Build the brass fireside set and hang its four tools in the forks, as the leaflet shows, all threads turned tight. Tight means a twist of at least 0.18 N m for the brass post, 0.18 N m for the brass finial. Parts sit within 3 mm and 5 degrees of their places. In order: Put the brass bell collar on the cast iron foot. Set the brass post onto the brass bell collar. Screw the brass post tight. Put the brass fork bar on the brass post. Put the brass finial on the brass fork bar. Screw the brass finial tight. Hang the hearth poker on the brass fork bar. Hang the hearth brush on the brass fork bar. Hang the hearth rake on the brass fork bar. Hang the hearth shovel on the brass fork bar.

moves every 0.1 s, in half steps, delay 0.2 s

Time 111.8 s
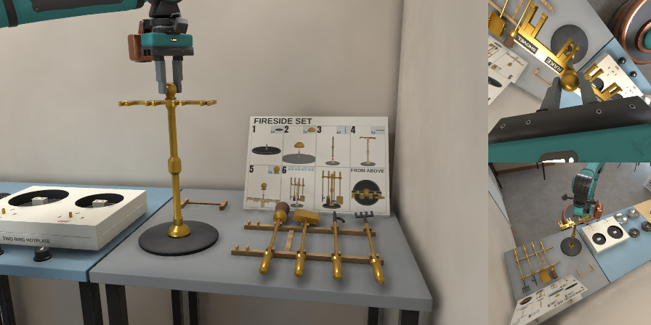C514 R457522497500600500415500447031

R497496501501636498500
R497496501501634498500
R500496500501634498500
R500496500501636498500
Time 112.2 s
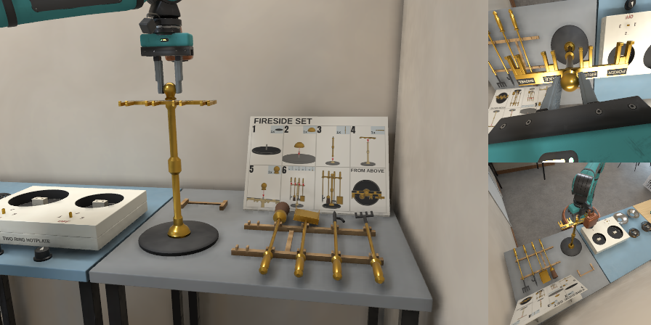C514 R457522497500600500404500527031

R500496500501636498500
R500496500499636497500
R500496500499636497500
R498496499499636497500
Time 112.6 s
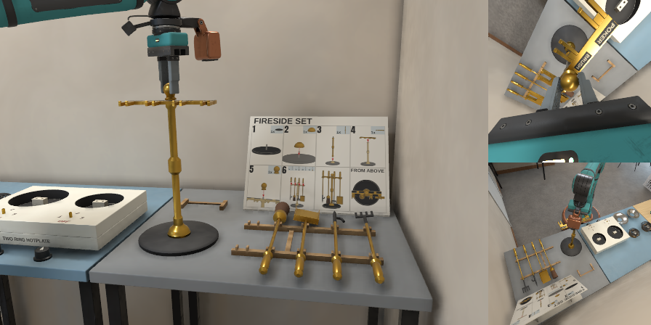C514 R457522497500600500455500589031

R498496499500636500500
R498496499500636500500
R498496499500636500500
R498496499498634499500
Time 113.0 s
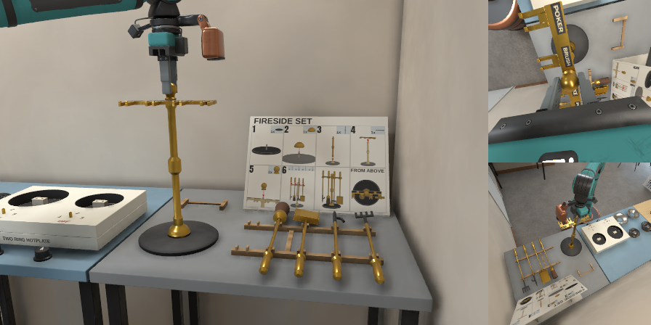C514 R457522497500600500536500593031

R498496499498634499500
R498494499498636499500
R498494499500636500500
R498494499500636500500
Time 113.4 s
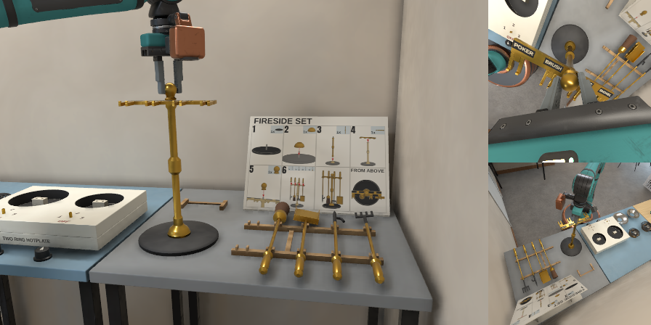C514 R457522497500600499593500536031

R498494499500636500500
R498494499500628500500
R498494499500590500500
hold
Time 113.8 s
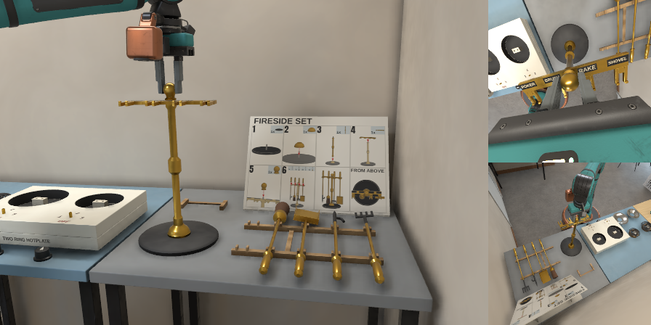C514 R457522497499600499589500455031

hold
hold
hold
R498494499501454498511
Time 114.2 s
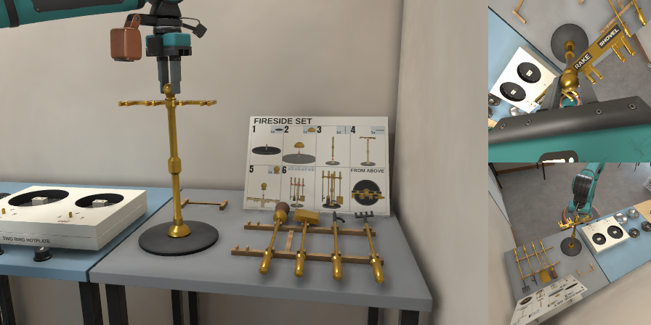C514 R457522497499600499573500431031

R498494499502408501500
R496494498502372501500
R496498498500364500500
R496498498501364498500
